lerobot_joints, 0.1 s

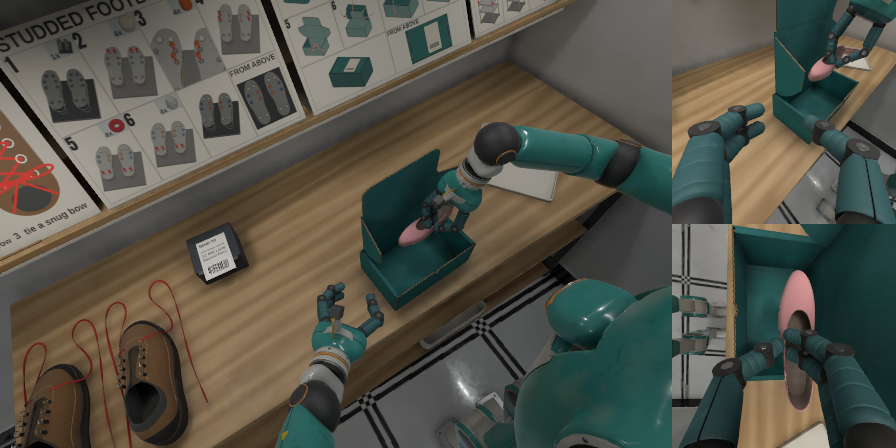R joints 71 26 -43 100 67 -97 64, 453 31 956, 10 31 -95, 98 13 15, 0, tips 0 -8 145, 12 7 146, -12 5 146. L joints -55 106 35 129 34 9 137, 392 276 990, 63 -63 -46, -71 -71 1, 42, tips 0 30 145, 12 -29 147, -12 -29 147. Torso joints 477. Base. Camera 163 376 1636, 51 -20 -84, -50 -86 -10
{"right_j1.pos": 70.6, "right_j2.pos": 26.4, "right_j3.pos": -42.6, "right_j4.pos": 100.2, "right_j5.pos": 66.6, "right_j6.pos": -96.9, "right_j7.pos": 64.4, "right_grip.pos": 0, "right_thumb_x.pos": 0.0, "right_thumb_y.pos": -7.9, "right_thumb_z.pos": 144.8, "right_index_x.pos": 11.5, "right_index_y.pos": 7.4, "right_index_z.pos": 146.3, "right_middle_x.pos": -11.5, "right_middle_y.pos": 5.3, "right_middle_z.pos": 146.4, "left_j1.pos": -54.6, "left_j2.pos": 105.8, "left_j3.pos": 35.0, "left_j4.pos": 128.8, "left_j5.pos": 34.4, "left_j6.pos": 8.6, "left_j7.pos": 137.2, "left_grip.pos": 33, "left_thumb_x.pos": 0.0, "left_thumb_y.pos": 29.7, "left_thumb_z.pos": 145.3, "left_index_x.pos": 11.5, "left_index_y.pos": -29.1, "left_index_z.pos": 146.7, "left_middle_x.pos": -11.5, "left_middle_y.pos": -29.4, "left_middle_z.pos": 146.9, "t1.pos": 477.1, "forward.pos": 0.0, "left.pos": 0.0, "turn_left.pos": 0.0}

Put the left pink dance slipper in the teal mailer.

{"right_j1.pos": 73.0, "right_j2.pos": 21.9, "right_j3.pos": -44.3, "right_j4.pos": 95.0, "right_j5.pos": 64.7, "right_j6.pos": -95.3, "right_j7.pos": 64.4, "right_grip.pos": 0, "right_thumb_x.pos": 0.0, "right_thumb_y.pos": 3.5, "right_thumb_z.pos": 139.2, "right_index_x.pos": 11.5, "right_index_y.pos": -1.5, "right_index_z.pos": 142.4, "right_middle_x.pos": -11.5, "right_middle_y.pos": -4.3, "right_middle_z.pos": 141.8, "left_j1.pos": -54.6, "left_j2.pos": 105.8, "left_j3.pos": 35.0, "left_j4.pos": 128.9, "left_j5.pos": 34.5, "left_j6.pos": 8.6, "left_j7.pos": 137.1, "left_grip.pos": 34, "left_thumb_x.pos": 0.0, "left_thumb_y.pos": 29.1, "left_thumb_z.pos": 145.3, "left_index_x.pos": 11.5, "left_index_y.pos": -28.5, "left_index_z.pos": 146.6, "left_middle_x.pos": -11.5, "left_middle_y.pos": -29.5, "left_middle_z.pos": 146.8, "t1.pos": 477.2, "forward.pos": -0.1, "left.pos": 0.2, "turn_left.pos": 0.0}
